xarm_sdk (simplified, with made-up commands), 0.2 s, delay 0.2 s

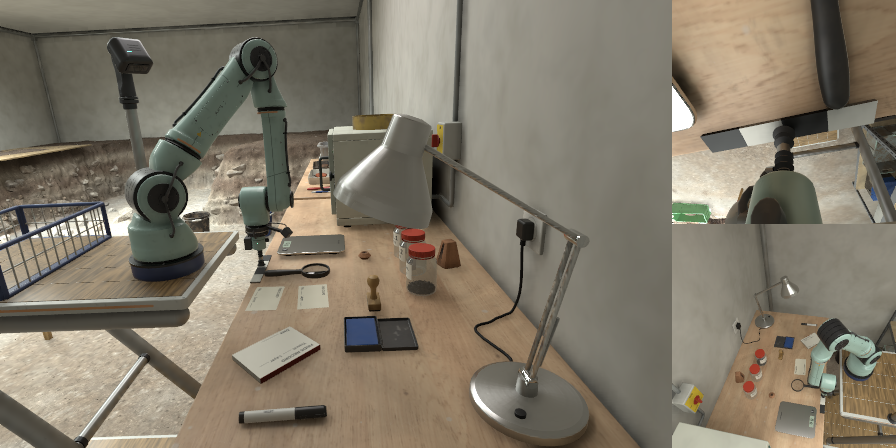R 452 120 13, 0 0 -100, 0 -100 0, 0. Camera 705 -981 469, -2 96 -29, 100 1 -5
arm.set_servo_cartesian([452.0, 120.1, 13.2, 179.9, 0.1, 0.1])
arm.set_gripper_position(0)

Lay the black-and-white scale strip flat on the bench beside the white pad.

arm.set_servo_cartesian([452.2, 120.0, 2.5, 179.8, -0.1, 0.1])
